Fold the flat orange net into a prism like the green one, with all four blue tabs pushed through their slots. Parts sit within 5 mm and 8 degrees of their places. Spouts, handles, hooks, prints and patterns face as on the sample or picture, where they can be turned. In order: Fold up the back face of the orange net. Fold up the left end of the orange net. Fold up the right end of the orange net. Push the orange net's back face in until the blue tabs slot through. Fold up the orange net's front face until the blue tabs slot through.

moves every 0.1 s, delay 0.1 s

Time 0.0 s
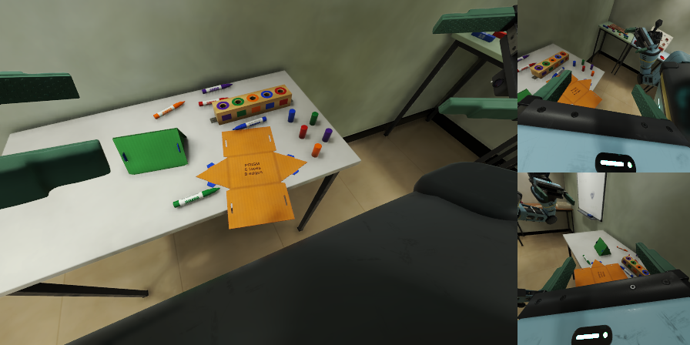C557 R557533311402511519515467593110e620596266 L468527278575531558563489423110e377566230

hold
B499497498
B495491492
B490482484
B487476479
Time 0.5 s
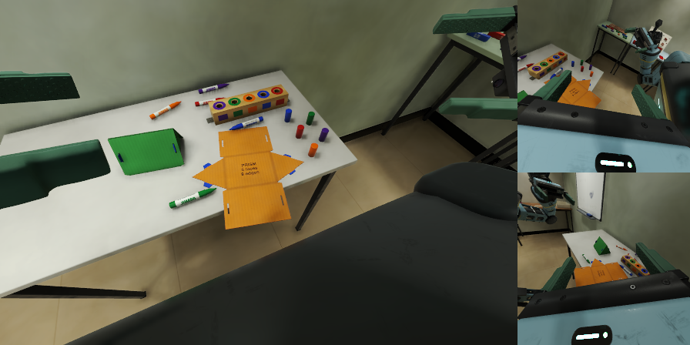C557 R557533311403511519514467593110e620596266 L468527278576531557563489423110e376566229

B486473477
B486475478
B489480482
B494488489
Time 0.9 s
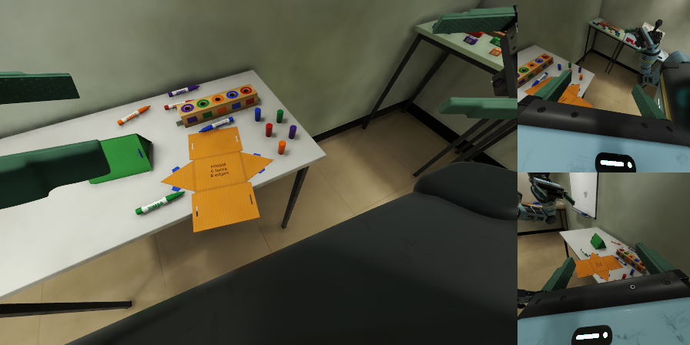C557 R557533311402511519515467593110e618596267 L468527278575532558563489423110e375566229

hold
hold
hold
hold
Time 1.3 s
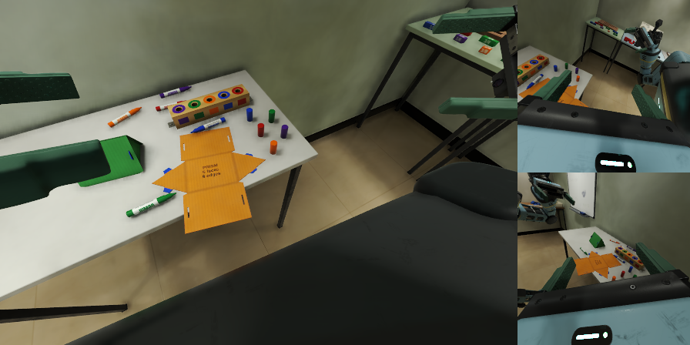C557 R557533311402511519514467593110e621596266 L468527278575531558563489423110e377566230

hold
hold
hold
hold
hold
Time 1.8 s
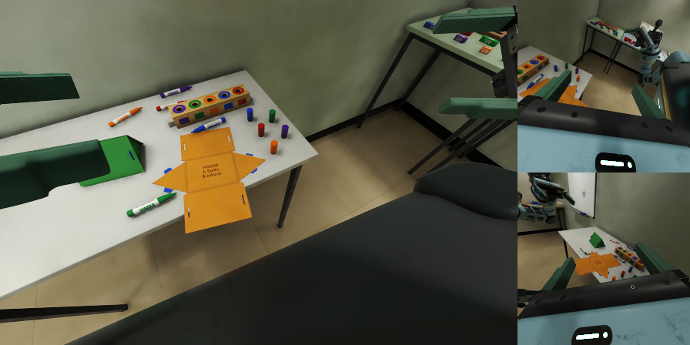C557 R557533311402511519514467593110e620596266 L468527278575531558563489423110e377566230

R495503504499500498500 L500503506499499501497
R489507509499499496500 L499507515498499502487
R479513516498498493500 L499512527497498503500
R471519522497498491500 L499518536496496504489
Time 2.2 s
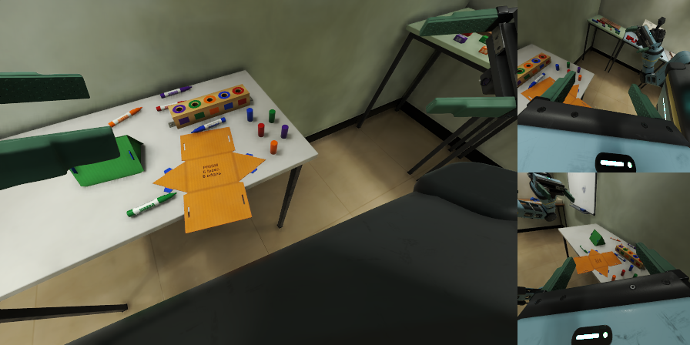C557 R554535314403515518512467594110e621595267 L468529283574534558564489424097e378566231

R464523521497498489500 L500524539496495505500
R461523517496497488500 L502529538495495506488
R461523515496497488500 L505534530495495506500
R462523515497498489500 L508537523495494506487
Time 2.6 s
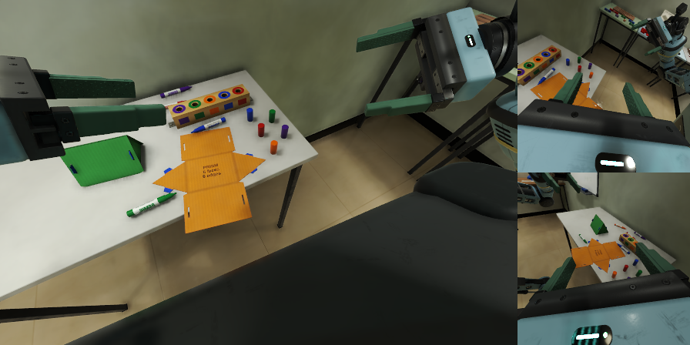C557 R538545323406533512503471596110e626584275 L468541299567544560570489430074e382568237

R465522514497498489500e493478531 L509539516495494506500
R467520515497498489500e476495537 L509539511495495506500
R465519516497498490500e467501539 L508541508494495506486
R462520518497497489500e461499540 L509545506494494507500
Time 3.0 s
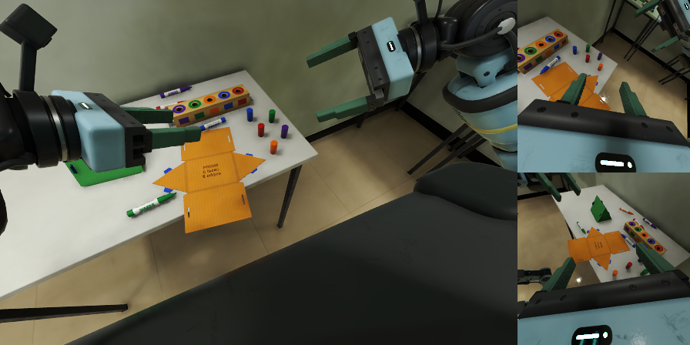C557 R523555329413549507495476597110e623575288 L472558306558554561576491436054e386573240

R460519520497497487500e455498540 L509548504494493508484
R458515521497497487500 L508548506493493508500
R457512521496497487500 L507547510493493508485
R458510521496498486500 L507545515493493507500
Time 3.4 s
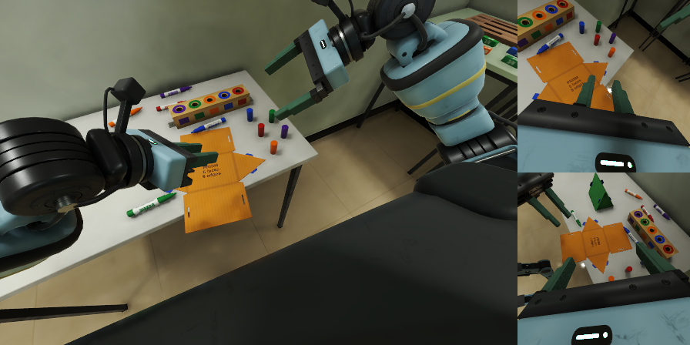C557 R505563338423564500487484598110e604574306 L476579308544567560583494445025e392579242

R459513521497498486500 L507543518493493507489
R461519520497497487500 L506541519493494507500
R463525519497497488500 L505534518495495506495
R465529518497498489500 L504524513497496505500
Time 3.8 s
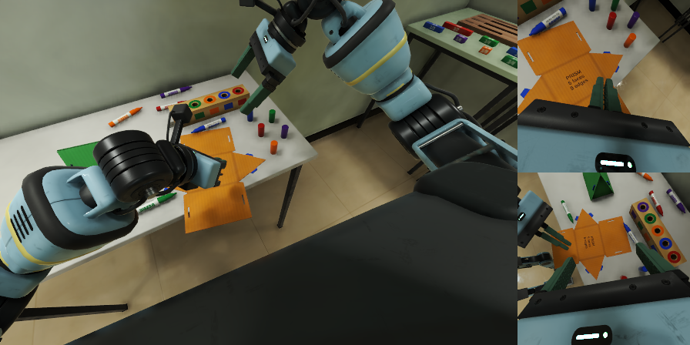C557 R488570348438578493480493598110e581569317 L479598316531576556589498454000e400584247

R467531516497498490500 L502513507498498503500
R468530515497498491500 L501505502
R472526513498498492500
R481518509499499494500
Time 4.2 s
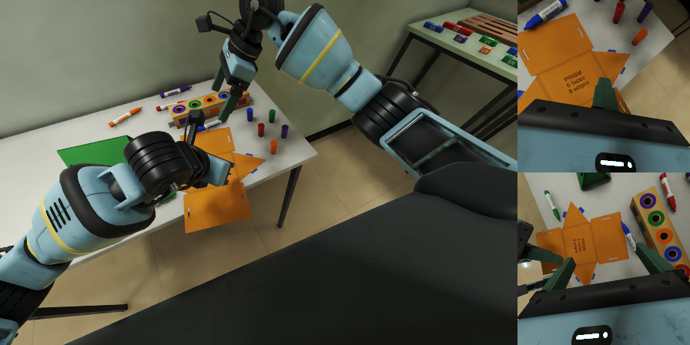C557 R474584355451586487476501597110e561565320 L480603319527579555590500456000e404585249

R489511506500500496500
R496505502500500499500
hold
hold
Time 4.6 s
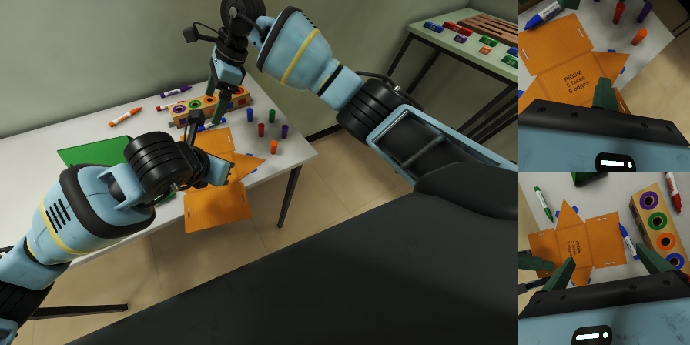C557 R470588357455588486476503597110e553563320 L480603319527579555590500456000e404585249

hold
L499506501497500501500
L499512502494500503500
L499520503492501504500
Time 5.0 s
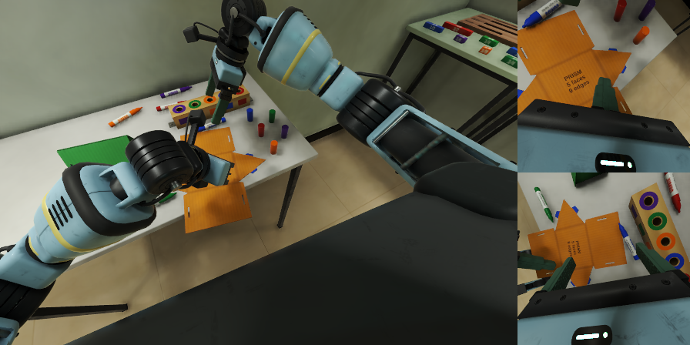C557 R470588357455588486476503597110e553563320 L479605319526581553590500456000e405585249

L499525503492501504500
L500524502494500502500
L500520501
L499513500
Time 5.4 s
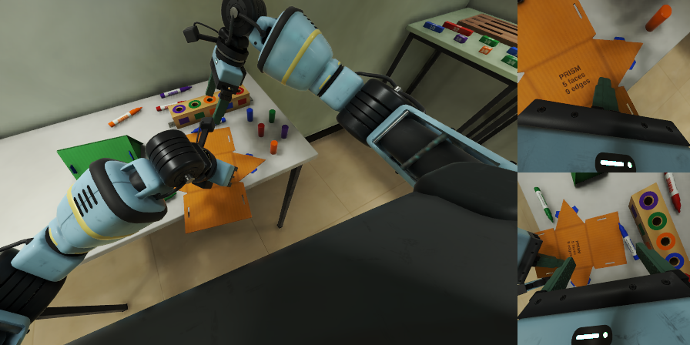C557 R470588357455588486476503597110e553563320 L479614320523587545590500456000e408586251

L500508500
L500505500
L500504500
R501502500 L502503499
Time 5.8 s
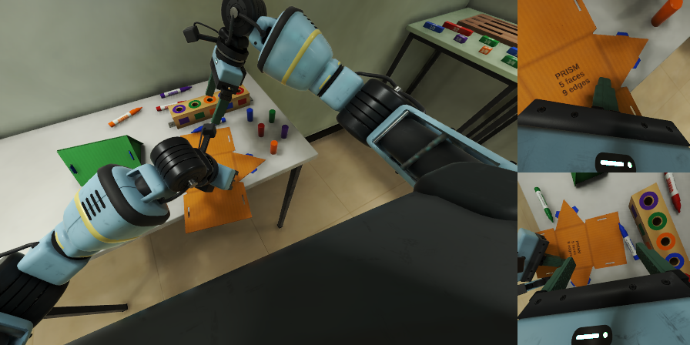C557 R470588357455588486476503597110e553563320 L479618320523586545590499456000e408587250

R503506499 L504503498500500501500
R506511497 L509502497
R508514496500501500500 L514502496
R509515495 L516503495
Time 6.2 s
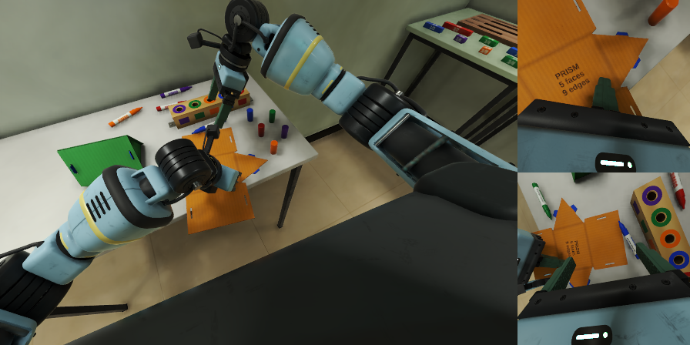C557 R472591356455588486476503597110e555565320 L481618320522586545590500456000e409588250

R508516495500501500500 L515503495
R506512496 L512503496
R504508498 L508503497
hold
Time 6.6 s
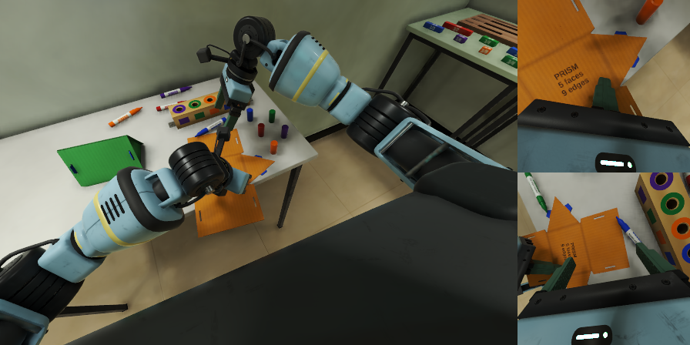C557 R475597354455588487477503597110e560570319 L487618318522586545590501456000e413589252

hold
R500500500
hold
R500502500
R500510501 L501503499500500499500
R500520501 L501503500501500499500
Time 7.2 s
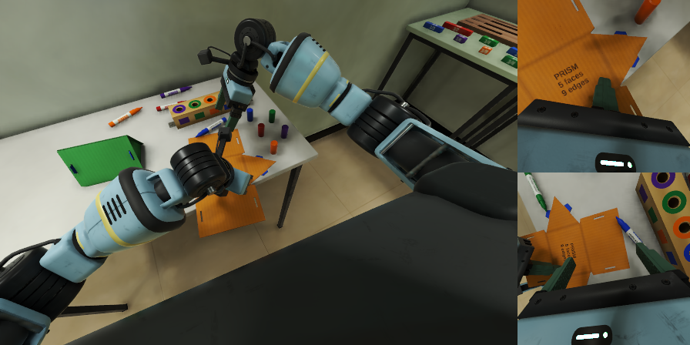C557 R475597354455588487477503597110e560570319 L487618318522586545590500456000e413589252

R500529500499499500500 L500503500503499498500
R500534500500498500500 L500503500505499497500
R500532501 L499504500506499497500
R499524501 L499504500505499498500
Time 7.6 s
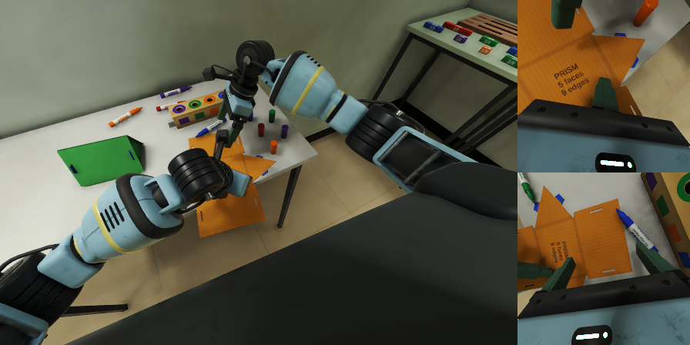C557 R476609354455588486476503597110e560575317 L487618318524583550590500456000e412590250

R500515500 L499505500504499498500
R500508500 L499505500502499499500
R500505501
R500504501 L499505500
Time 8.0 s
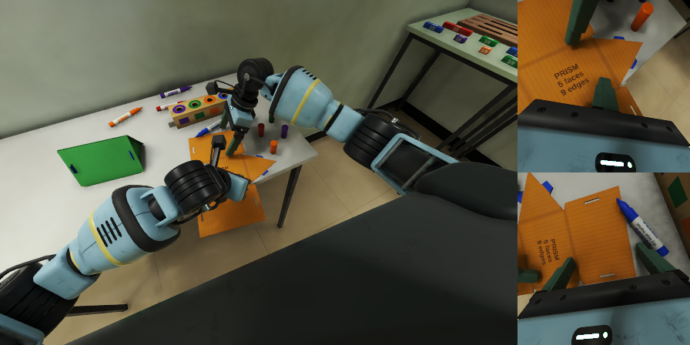C557 R476617354455588486476503597110e560578315 L487617318527578556590500457000e410593247

R500503500
hold
R500501500499500500500
hold
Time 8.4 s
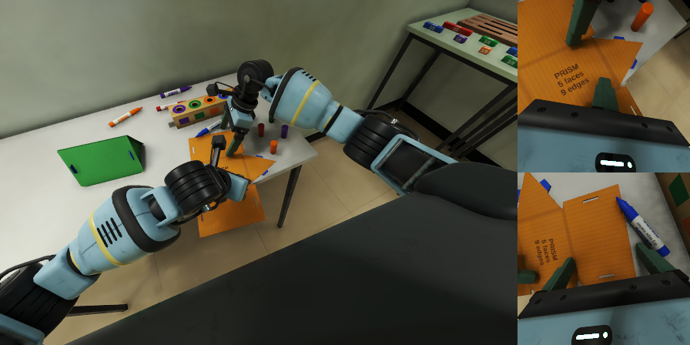C557 R475617354455588487475502597110e560578315 L487617318527578556590500457000e410593247

hold
R502501498 L499506500
R503501496e503505498 L499507500
R503501496
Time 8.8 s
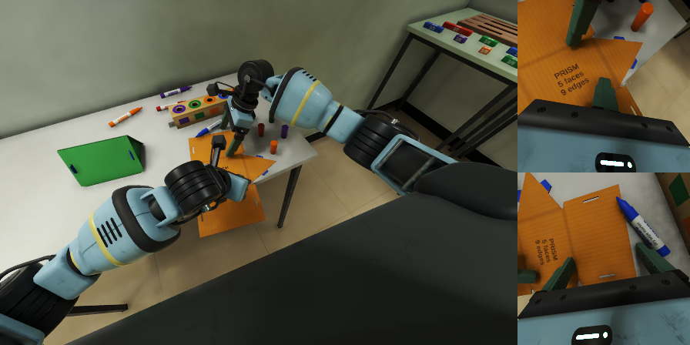C557 R476617354455588486475503597110e561578315 L487617318527578556590500457000e410593247

R502500496
R501498497
R500495497
R500490497
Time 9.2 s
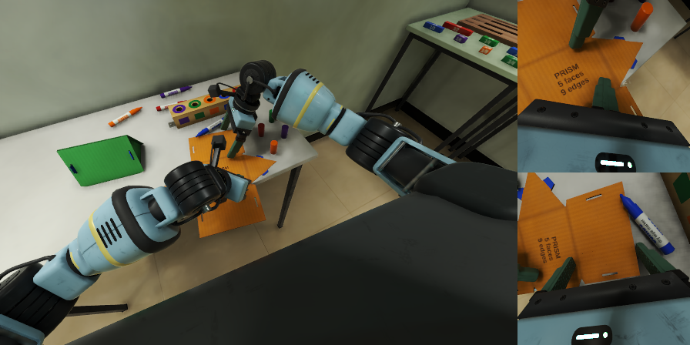C557 R477617353455588486476502597110e562579314 L488617318527578556590500457000e410593247

R501485496
R501481495
R502479493
R503478490
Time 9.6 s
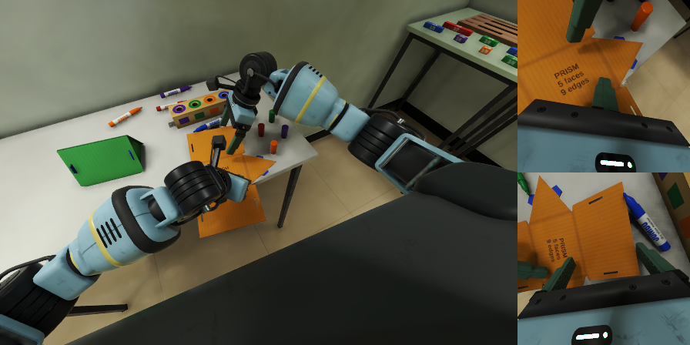C557 R477611352455588487476502597110e563577316 L488617317527578556590500457000e410593247

R504477487
R504478484
R505480482
R505483480
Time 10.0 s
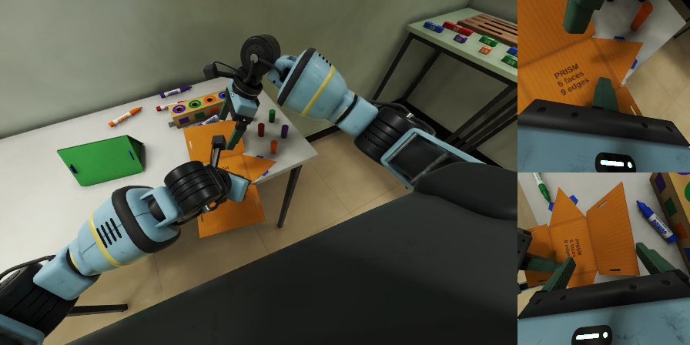C557 R478601347455588487476502597110e566575317 L488617317527578556590500457000e410593247

R505486481499500499460
R503494488501500500460
R501502496501499500460
R500511498500499500460
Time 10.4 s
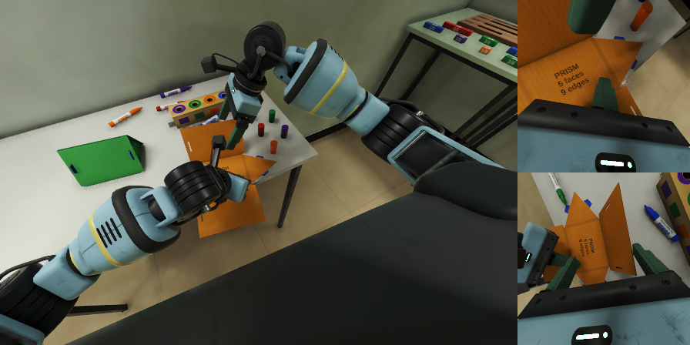C557 R480594341454588489476500597092e569574317 L488617318527578556590500457000e410593247

R499510500500500500460
R500509501499500500460
R500508501499500500465
hold
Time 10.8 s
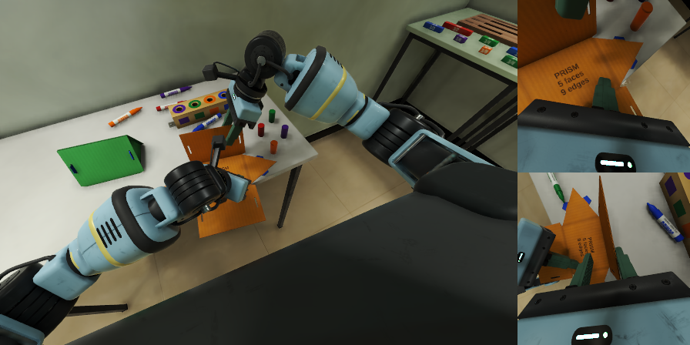C557 R480598340454588489475500597034e570576316 L488617318527578556590500457000e410593247

hold
R500500501500500500486
hold
hold
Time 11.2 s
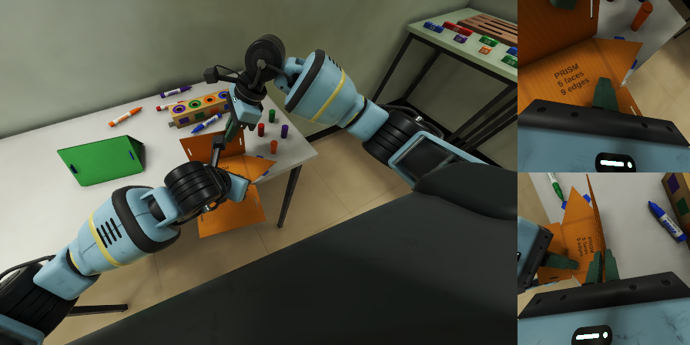C557 R480599340454588488475500597002e570576316 L488617318527578556590500457000e410593247

hold
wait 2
L494498500
L489488499499500501500
L481480499498505503500
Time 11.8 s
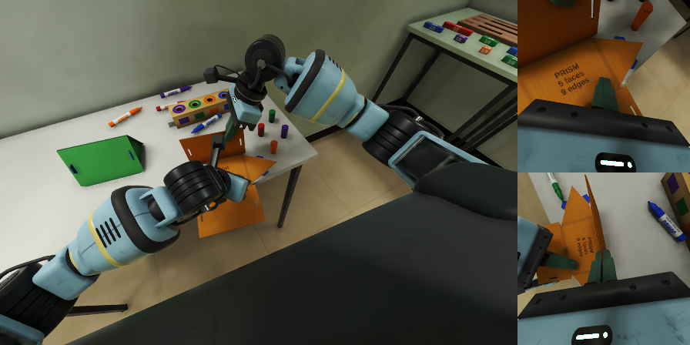C557 R480599340454588489475500597001e570576316 L487617317526579555590500457000e410592247

L474481499496511506500
L471489500494514508500
R500501500500501500500 L472497500494514508500e480476502
R500501500501501500500 L472500500494514508500
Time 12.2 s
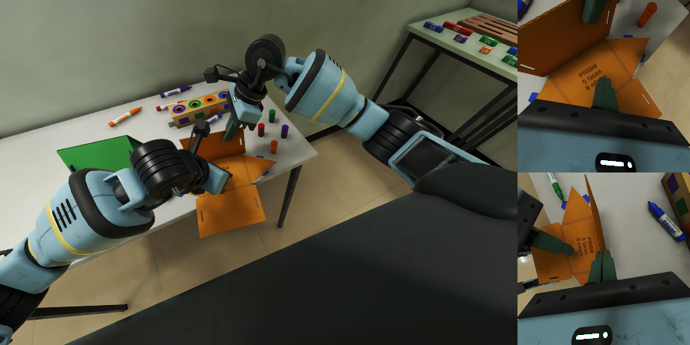C557 R480599340454588488475500597001e570576316 L476610317527584548584504446000e402584248

R500500499503501501500 L472500500494514508500
R500500498503502501500 L473500501494515508500
R500500498503502501500 L473500501494515508500
R500501498503503501500 L472500500493514509500
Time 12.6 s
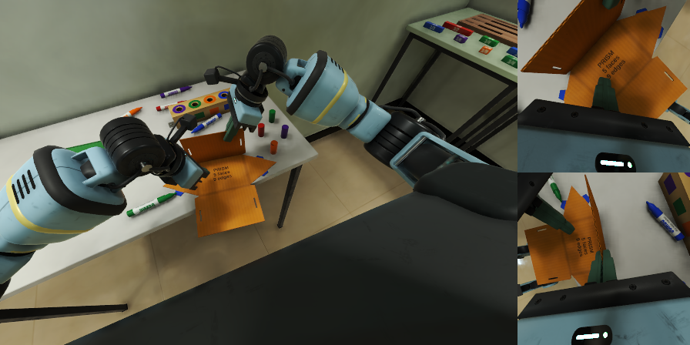C557 R480599340453588492478497597001e571577315 L464610317525591534569508428000e395576248

R500501498503503501500 L472499501494514509500
R500501498503503500500 L472499501494515508500
R500500498503503500500 L472500500494514508500
R500500498503503501500 L472500501494514508500
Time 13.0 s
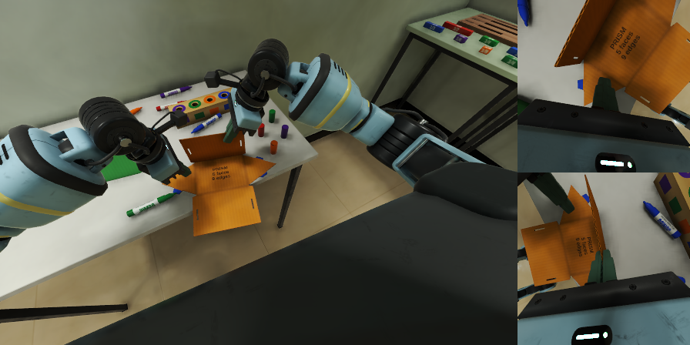C557 R480599339453588498482493598001e573577315 L451610318518596520551509414000e392569249

R500501499503503501500 L472500501494514508500
R500501499503502500500 L471500501494514509500
R500501498503502500500 L470500501494514509500
R500501498503502501500 L471504501494515508500
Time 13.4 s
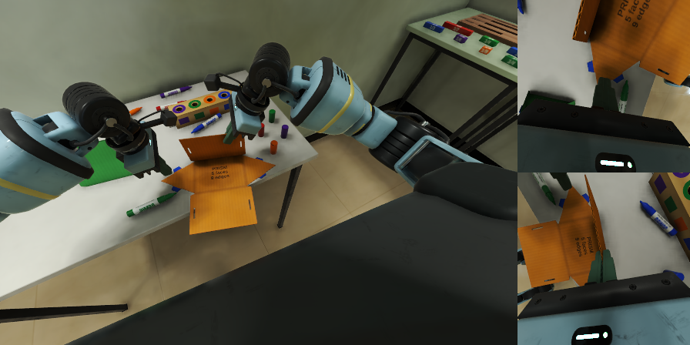C557 R480599338452588504486488598001e574578314 L439610318509599509531506405000e391564250

R500501498503502501500 L474509502495513508500
R500501498503501500500 L483517501497508505500
R500501498503500500500 L494521501499503502500
L499517500499501501500
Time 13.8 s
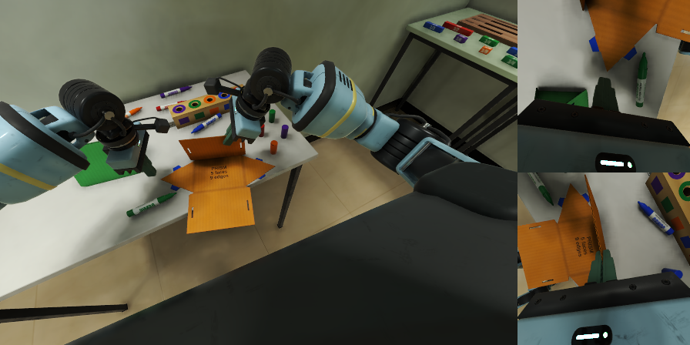C557 R480599337451587509488483598001e576579314 L428614319499600500513501401000e391562252

L500509500
L500506500
L500505500
L501503500
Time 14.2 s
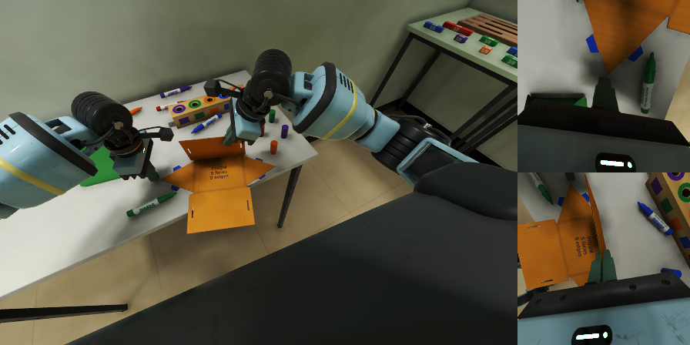C557 R480599337451587510488482598001e576579314 L427619319498600499512500401000e392564252

hold
hold
L503501499
L505501497500499500500
L507501497
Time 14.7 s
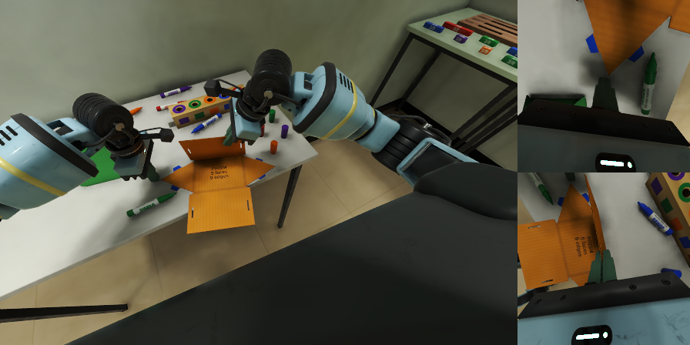C557 R480599337451587510488482598001e576579314 L428619319498600500512500401000e392564252

L507500499
L506498500
L505494500
L505489501
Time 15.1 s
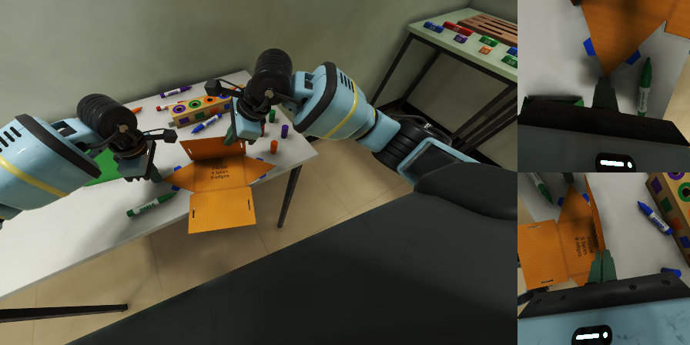C557 R480599337452587510488482598001e576579314 L429619318497600500513500401000e393564252

L505486501
L507484501501500497500
L508482501501500494500
R497501499500501501500 L510481501501501491500
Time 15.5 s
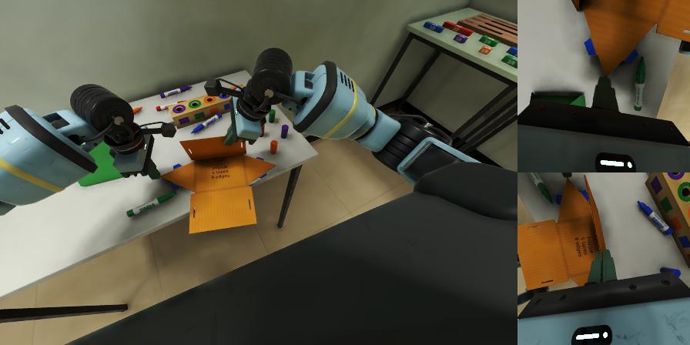C557 R480599337452587510488482598001e576579314 L430614318498600500513500401000e392562252

L512482502501501489500
L514483502502500488500
L515485502502500487500
L517488502502500485500
